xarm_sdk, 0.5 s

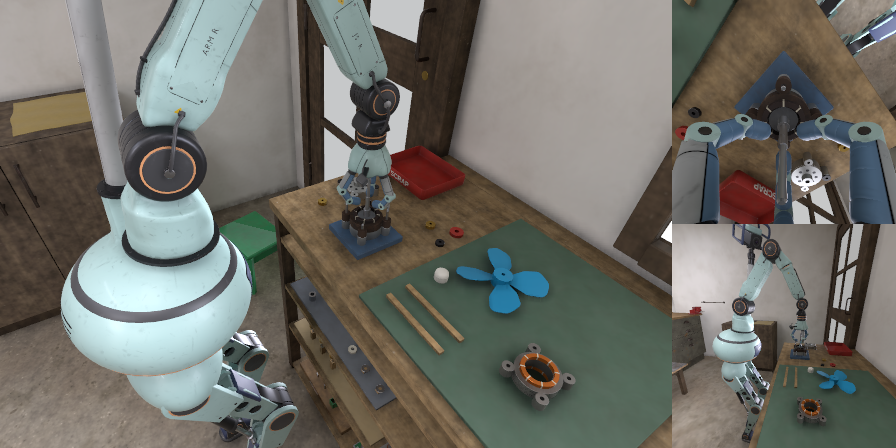R 371 -32 104, 0 0 -100, -24 97 -1, 32, tips 0 -24 133, 21 12 132, -21 12 133. Base. Camera -101 -642 666, 42 65 -63, 85 -53 1
arm.set_servo_cartesian([371.1, -32.2, 103.5, -179.7, 0.2, -166.0])
arm.set_gripper_position(194)
arm.move_thumb(0.0, -24.4, 132.6)
arm.move_index(20.8, 12.0, 132.5)
arm.move_middle(-21.3, 11.7, 132.8)
base.move(0.0, 0.0, 0.0)

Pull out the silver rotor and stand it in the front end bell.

arm.set_servo_cartesian([371.3, -32.2, 103.7, -179.7, 0.2, -166.0])
arm.set_gripper_position(90)
arm.move_thumb(0.0, -15.9, 132.6)
arm.move_index(13.4, 7.2, 132.5)
arm.move_middle(-12.0, 7.0, 132.9)
base.move(0.1, 0.0, 0.0)
